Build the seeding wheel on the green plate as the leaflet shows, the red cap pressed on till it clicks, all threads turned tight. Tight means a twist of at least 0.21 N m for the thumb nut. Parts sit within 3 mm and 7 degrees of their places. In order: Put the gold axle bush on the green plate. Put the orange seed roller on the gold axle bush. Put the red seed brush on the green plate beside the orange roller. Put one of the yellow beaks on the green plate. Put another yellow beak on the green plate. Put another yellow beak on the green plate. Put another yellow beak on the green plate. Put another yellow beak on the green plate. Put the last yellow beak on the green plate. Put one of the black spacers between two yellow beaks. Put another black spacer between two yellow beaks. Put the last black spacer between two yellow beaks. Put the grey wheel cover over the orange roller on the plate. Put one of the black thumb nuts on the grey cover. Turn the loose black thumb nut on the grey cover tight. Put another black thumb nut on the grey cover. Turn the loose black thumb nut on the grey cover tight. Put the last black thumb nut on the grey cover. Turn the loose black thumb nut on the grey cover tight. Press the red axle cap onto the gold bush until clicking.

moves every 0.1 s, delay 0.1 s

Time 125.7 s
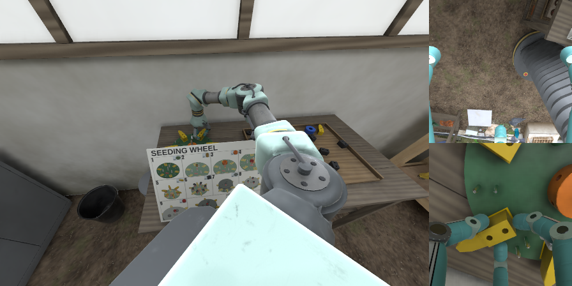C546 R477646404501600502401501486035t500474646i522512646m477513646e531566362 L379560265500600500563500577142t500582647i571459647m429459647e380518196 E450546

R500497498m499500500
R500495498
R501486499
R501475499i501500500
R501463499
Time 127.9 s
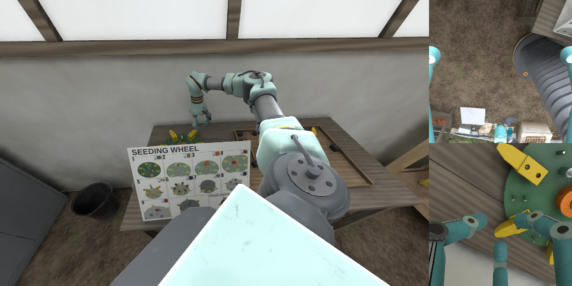C546 R478628403501600502401501486037t500473646i523513646m477513646e538556363 L380560265500600500563500577142t500582647i571459647m429459647e383518195 E450546

B453455514
B456457513
B459460511
B464466510
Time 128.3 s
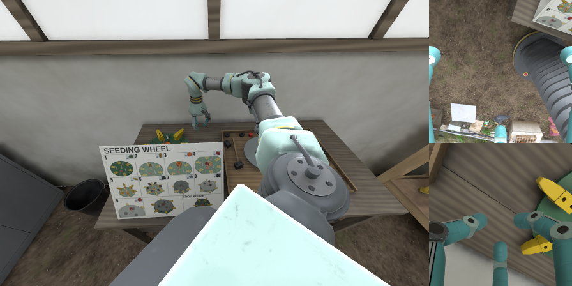C546 R477628404501600502401501485037t500473646i523513646m477513646e536557363 L379560265500600500563500577142t500582647i571459647m429459647e382518196 E450546

B471472508
B480480506
B489489503
hold
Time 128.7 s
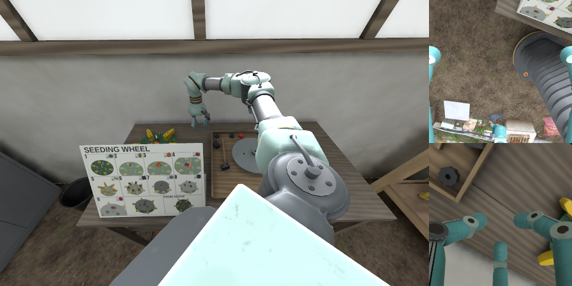C546 R476628403500600502401501485037t500473646i523513646m477513646e531557363 L378560265500600500563501577142t500582647i571459647m429459647e378518196 E450546

hold
hold
hold
hold
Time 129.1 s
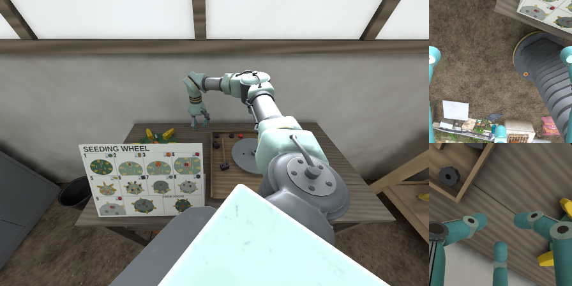C546 R477628403501600502401502485037t500473646i523513646m477513646e535556363 L379561265501600500563500577142t500582647i571459647m429459647e381518196 E450546

hold
hold
hold
hold
